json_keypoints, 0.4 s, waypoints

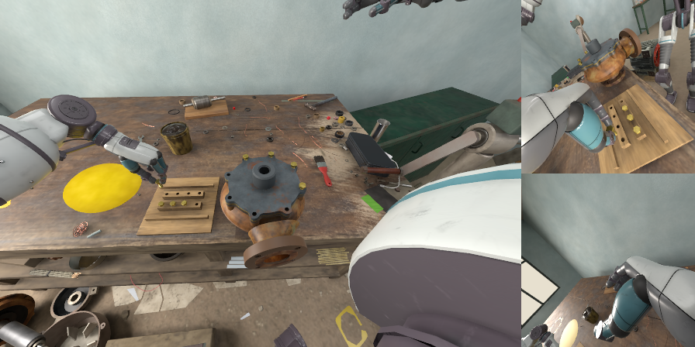R 547 -679 507, 31 87 -38, 94 -34 -2, 84, tips 21 6 153, 30 110 155, 6 110 155. L 710 -11 112, -3 -3 -100, 59 81 -4, 3, tips 21 -40 153, 25 -72 155, 9 -54 81. Base. Head -38 48. Camera 202 -49 557, 52 -42 -74, -62 -78 0
{"right": {"points": [509.6, -783.8, 552.6, 498.0, -661.5, 507.9, 595.5, -697.0, 505.9], "thumb": [21.0, 5.8, 153.2], "index": [30.2, 109.9, 155.0], "middle": [5.7, 110.2, 154.8]}, "left": {"points": [713.6, -8.4, 232.4, 717.1, -2.4, 112.1, 703.8, -20.6, 112.9], "thumb": [21.3, -40.4, 152.8], "index": [24.6, -72.4, 154.6], "middle": [8.8, -54.4, 80.6]}, "base": [0.0, 0.0, 0.000], "head": [-0.670, 0.837]}

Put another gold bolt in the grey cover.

{"right": {"points": [509.5, -783.7, 552.8, 498.0, -661.4, 508.0, 595.3, -696.9, 506.1], "thumb": [20.6, 5.7, 153.2], "index": [30.2, 110.1, 154.9], "middle": [5.5, 110.9, 154.8]}, "left": {"points": [681.8, -27.2, 316.9, 684.4, -22.3, 196.6, 672.5, -38.4, 197.3], "thumb": [23.3, -52.6, 149.4], "index": [26.2, -61.1, 150.7], "middle": [8.8, -55.3, 79.2]}, "base": [0.2, 0.0, 0.000]}
